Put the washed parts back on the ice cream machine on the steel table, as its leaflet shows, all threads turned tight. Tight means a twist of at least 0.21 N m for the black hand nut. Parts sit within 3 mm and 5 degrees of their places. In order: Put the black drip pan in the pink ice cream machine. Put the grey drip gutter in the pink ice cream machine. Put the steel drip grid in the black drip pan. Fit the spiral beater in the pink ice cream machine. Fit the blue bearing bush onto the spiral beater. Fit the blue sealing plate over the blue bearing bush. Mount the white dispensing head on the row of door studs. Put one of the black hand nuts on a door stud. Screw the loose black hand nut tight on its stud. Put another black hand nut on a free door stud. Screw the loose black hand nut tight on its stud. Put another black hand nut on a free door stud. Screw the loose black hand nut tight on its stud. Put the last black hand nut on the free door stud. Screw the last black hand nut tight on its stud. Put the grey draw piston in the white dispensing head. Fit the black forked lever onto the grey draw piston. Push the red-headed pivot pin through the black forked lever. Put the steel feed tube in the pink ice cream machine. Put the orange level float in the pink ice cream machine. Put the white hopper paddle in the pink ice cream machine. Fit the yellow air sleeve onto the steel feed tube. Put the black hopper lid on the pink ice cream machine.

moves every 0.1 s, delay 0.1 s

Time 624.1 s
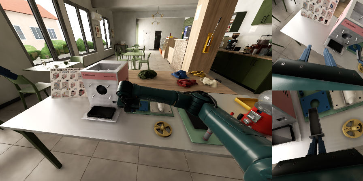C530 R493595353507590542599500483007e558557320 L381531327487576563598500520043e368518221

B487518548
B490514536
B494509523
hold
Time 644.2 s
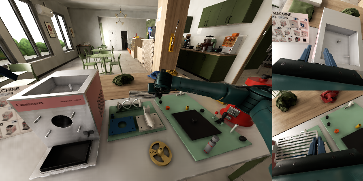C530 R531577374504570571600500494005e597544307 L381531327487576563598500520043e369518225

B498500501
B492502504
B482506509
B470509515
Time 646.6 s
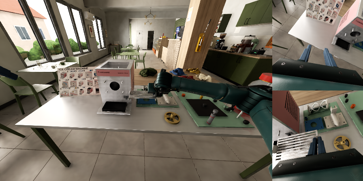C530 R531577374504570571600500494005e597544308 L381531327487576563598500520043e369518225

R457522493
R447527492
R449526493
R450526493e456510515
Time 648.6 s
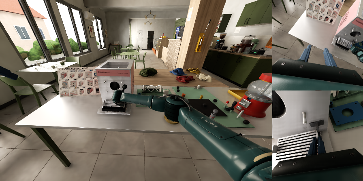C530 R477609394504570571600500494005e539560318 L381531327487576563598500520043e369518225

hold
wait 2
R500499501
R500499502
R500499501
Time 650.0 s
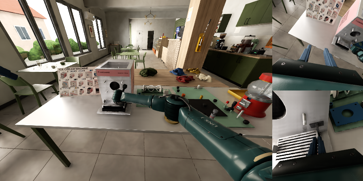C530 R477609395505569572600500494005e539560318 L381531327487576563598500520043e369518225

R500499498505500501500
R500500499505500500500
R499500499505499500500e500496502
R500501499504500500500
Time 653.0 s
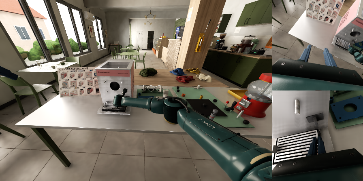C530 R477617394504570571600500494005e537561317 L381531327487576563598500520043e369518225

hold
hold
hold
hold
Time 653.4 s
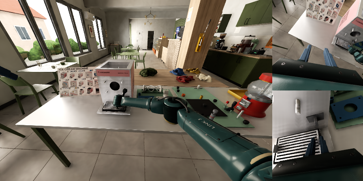C530 R477617394504570571600500494016e537561317 L381531327487576563598500520043e369518225

R501492492
R500483485
R499478483
R503480485499499500503
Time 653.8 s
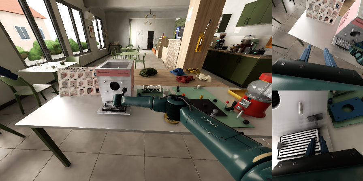C530 R477611389504570571600500494016e541558319 L381531327487576563598500520043e369518225

R517481492497496499500
R533481500496493499500
R545482506495490500500
R550481510495489500506
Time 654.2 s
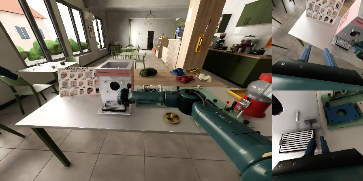C530 R493602388496574567600500506024e559553320 L381531327487576563598500520043e369518225

R552482511494488499500e554484493
R554481511494488499503
R554482510494488499500
R549483509495489499500
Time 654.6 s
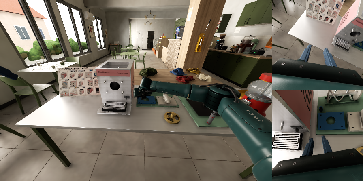C530 R513594392487579560597499522028e581547316 L381531327487576563598500520043e369518225

R529490505497493500500
R510497502
hold
hold
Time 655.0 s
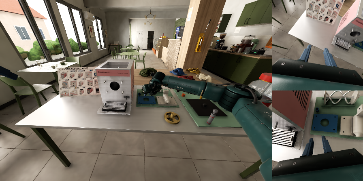C530 R521592393483581557596500529028e587546314 L381531327487576563598500520043e369518225

hold
hold
hold
R500501500
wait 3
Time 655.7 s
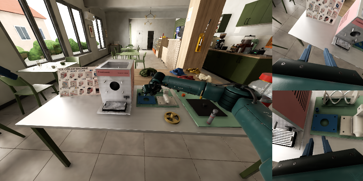C530 R521592393483581557596500528028e587546314 L381531327487576563598500520043e369518225

B503500498
B511498494
B523497488
B535495482
B546494477
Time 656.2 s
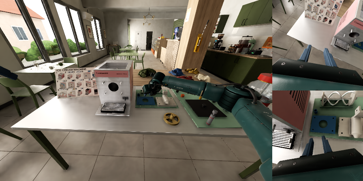C530 R521592394483581557596500528028e587546316 L381531327487576563598500520043e369518229

B553492473
B559491469
B561490468
B562490467
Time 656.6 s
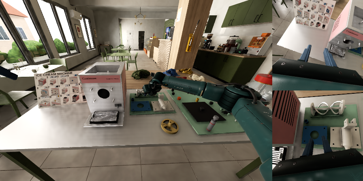C530 R521592393483581557596500528028e587546314 L381531327487576563598500520043e369518225

B561491468
B559492469
B551492473
B543493477
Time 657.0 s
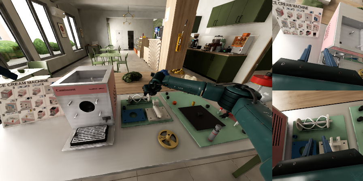C530 R521592393483581556596500528028e587546313 L381532327487577563598500520043e370518224

B533495483
B523497488
R499499499500500499500 B511499494
hold
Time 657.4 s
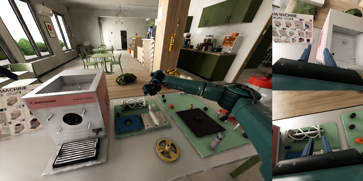C530 R521592393483581556596500528028e587546313 L381531327487577563598500520043e369518225

R500498498
hold
hold
hold
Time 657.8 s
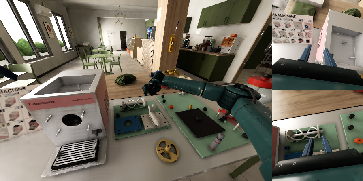C530 R521592393484581556596500528028e586546314 L381531327487576563598500520043e369518225

hold
R499513504
R498526509
R496532511
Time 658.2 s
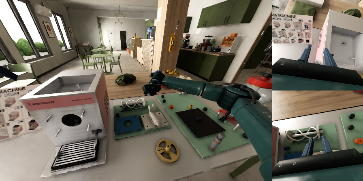C530 R520598395484581556596500528028e585549314 L381531327487576563598500520043e369518225

R497528510
R498517506501500501500
hold
hold
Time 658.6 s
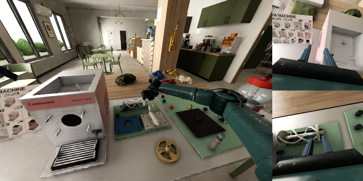C530 R520606398483581557596500528028e582553315 L381531327487576563598500520043e369518225

hold
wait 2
R500499499
hold
hold
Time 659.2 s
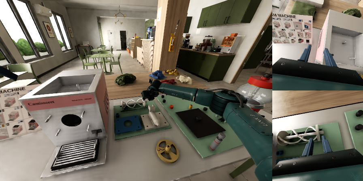C530 R519605398483581557596500528028e582553315 L381531327487576563598500520043e369518225

hold
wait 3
R498510505500503500500
R497520510500505499500
R496522511500504499500
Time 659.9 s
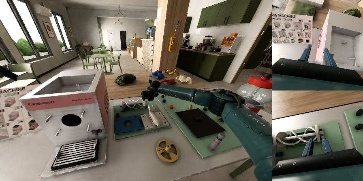C530 R519610400486581557597500525028e579555316 L381531327487576563598500520043e369518225

R497517511500503500500
R497514509
R498511507
R498510507
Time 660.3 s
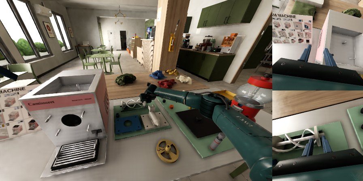C530 R518616404487581557598500522028e573558317 L381531327487576563598500520043e369518225

R498509507
hold
R500501501
hold
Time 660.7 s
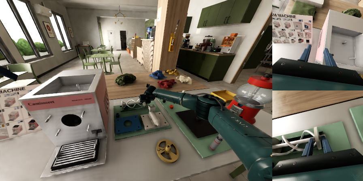C530 R517618406487581558598500522028e570559318 L381531327487576563598500520043e369518225

R501500500500500500472
hold
hold
hold
hold
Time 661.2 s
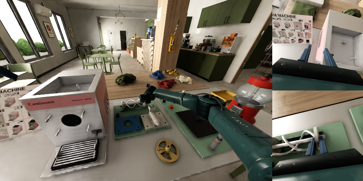C530 R517618406487581558598500522009e571559318 L381531327487576563598500520043e369518225

hold
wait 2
R500489500
R500477500
R499470501
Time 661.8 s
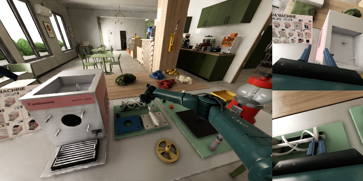C530 R518616406488581557598499522009e571557318 L381531327487576563598500520043e369518225

R501471499500501501500
R509474495501505501500
R521478490502510501500
R537482483503515500500e531487492
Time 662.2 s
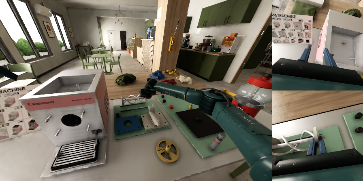C530 R520604404491580559599498517009e577552317 L381531327487576563598500520043e369518225

R549485477504520499500
R554485475504523499500
R554486474504523499500
R554485474505523498500
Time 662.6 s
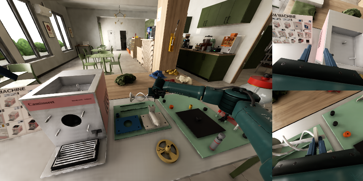C530 R541597395512577563599496486009e593548310 L381531327487576563598500520043e369518225

R555485473505524498500
R555485473504524499500
R555486473504523499500
R555486473505523498500e524493480
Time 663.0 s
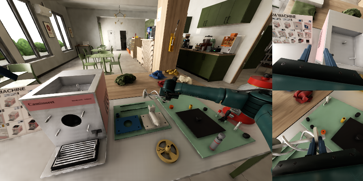C530 R565591382536572559588495452009e605547302 L381531327487576563598500520043e369518225

R555485472505523498500
R554485472505524498500
R554485471505524498500
R554485471505523498500
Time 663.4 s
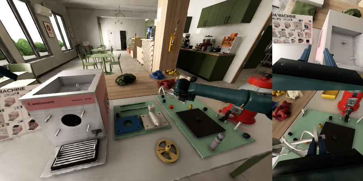C530 R589585370558566547565497424009e614545293 L381531327487576563598500520043e369518225

R550486473505521499500
R530491483503514499500
R511496494
hold
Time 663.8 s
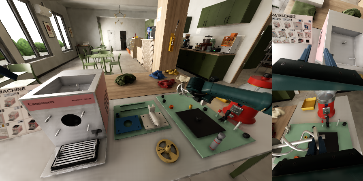C530 R606581361570563534544500410009e618544287 L381531327487576563598500520043e369518225

hold
hold
B499502500
R499500500502500500500 B498504499
B497508498
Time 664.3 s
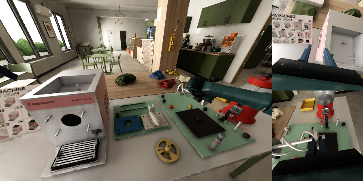C530 R606581361570563534544500410009e618544286 L381531327487576563598500520043e369518224

B496511498
B494514498
B493517497
B493520496
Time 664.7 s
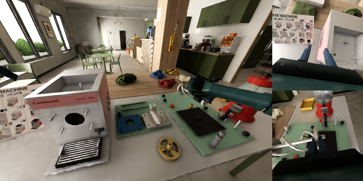C530 R606581361570563535544500410009e617544286 L381531327487576563598500520043e368518224

B492523496
B490525495
B489527495
B489529494
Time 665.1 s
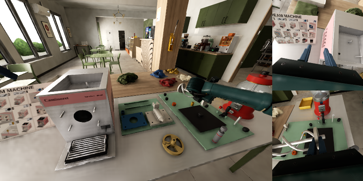C530 R606581361570563535544500410009e617544286 L381531327487576563598500520043e368518224

B488531494
B488533494
B487535494
B486537493
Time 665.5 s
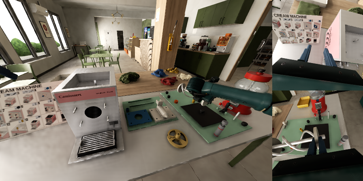C530 R606581361570563535544500410009e618544287 L381531327486576563598500520043e369518225

B486537493
B486538493
B486538493
B485539492
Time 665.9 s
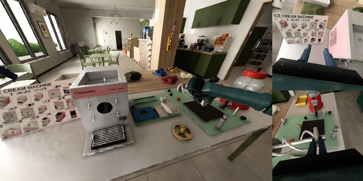C530 R606581361570563535544500410009e616544285 L381531327487576563598500520043e367518224

B485539492
B485539492
B486538493
B486538493
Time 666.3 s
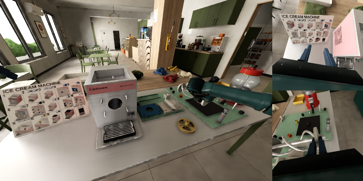C530 R606581361570563535544500410009e617545286 L381531327487576563598500520043e368518224

B486537493
B487535493
B487533494
B488532494
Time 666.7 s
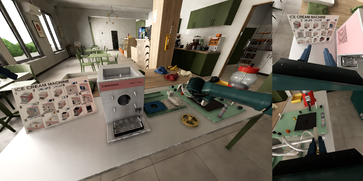C530 R606581361570563535544500410009e618545287 L381531327487576563598500520043e369518225

B489530495
B490528495
B490525495
B491523495
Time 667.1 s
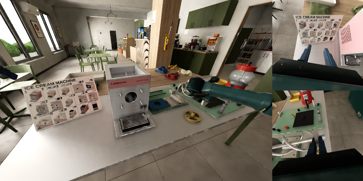C530 R606581361570563535544500410009e617545286 L381531327487576563598500520043e368518224

B492520496
B493517497
B495514498
B496512498
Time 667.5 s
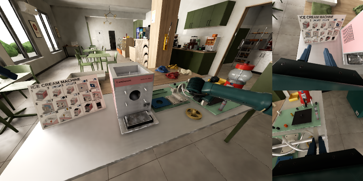C530 R606581361570563535544500410009e618545287 L381531327487576563598500520043e369518225

B497508498
B498505499
hold
B500502500
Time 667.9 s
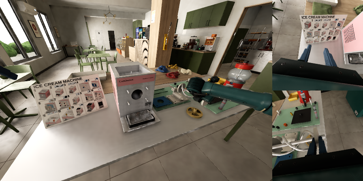C530 R606581361570563535544500410009e618545287 L381531327487576563598500520043e369518225

B499504499
B499508498
B499511498
B499514498
